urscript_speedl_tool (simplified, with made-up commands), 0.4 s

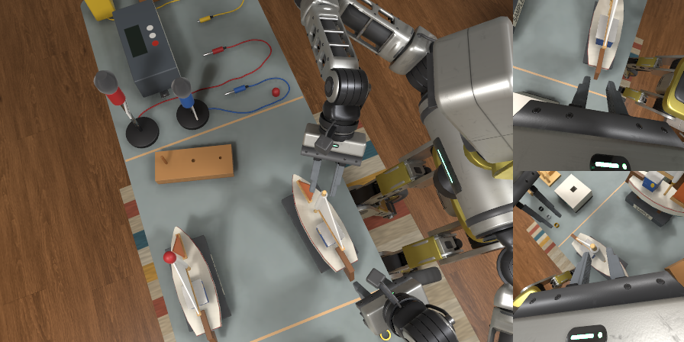R 91 802 251, -15 77 -62, -97 -1 23, 29. L 176 877 73, -24 86 44, 89 1 46, 30. Base. Camera 1034, -5 94 34, 100 5 0

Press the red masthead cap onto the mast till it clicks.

right: speedl(in_tool([-0.002, 0.001, -0.085, 0.00, -0.01, 0.00]), a=5)
right: rq_move(188)
left: speedl(in_tool([0.000, 0.000, 0.000, 0.00, 0.00, 0.00]), a=5)
left: rq_move(185)
set_base([0.000, 0.000, 0.000])
